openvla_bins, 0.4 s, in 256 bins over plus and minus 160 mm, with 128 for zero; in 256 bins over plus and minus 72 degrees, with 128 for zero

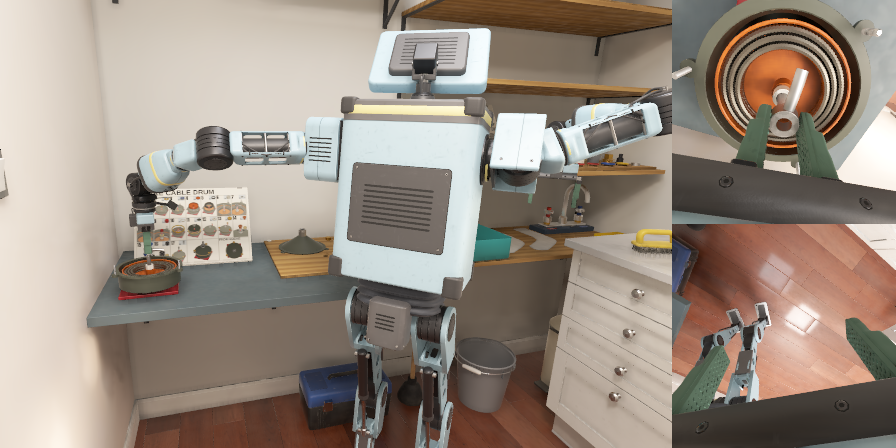R 669 -70 1297, -3 97 25, 90 13 -41, 110. L -596 78 1325, -3 97 24, 42 23 -88, 25. Base. Camera 1359, 3 -97 -25

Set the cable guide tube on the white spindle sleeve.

128 128 128 128 128 128 255 127 134 131 128 129 128 27 128 128 128
